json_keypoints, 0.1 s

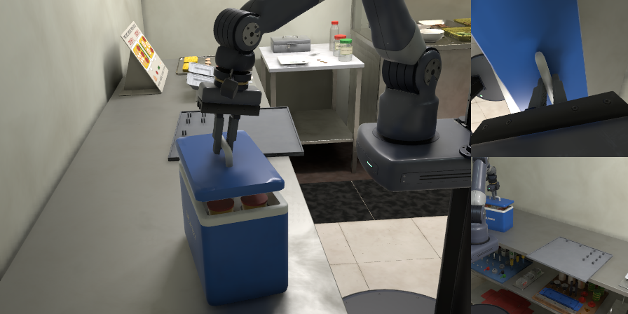R 534 299 257, 17 3 -98, 97 19 17, 13. Base. Camera 541 1224 629, -3 -92 -39, -100 5 -4
{"arm": {"points": [513.2, 295.7, 374.8, 517.8, 295.9, 253.8, 549.9, 302.2, 259.6]}, "base": [0.0, 0.0, 0.000]}

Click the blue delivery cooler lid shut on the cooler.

{"arm": {"points": [506.5, 300.7, 362.2, 517.8, 302.4, 242.3, 537.1, 306.4, 245.9]}, "base": [0.0, -0.1, 0.000]}
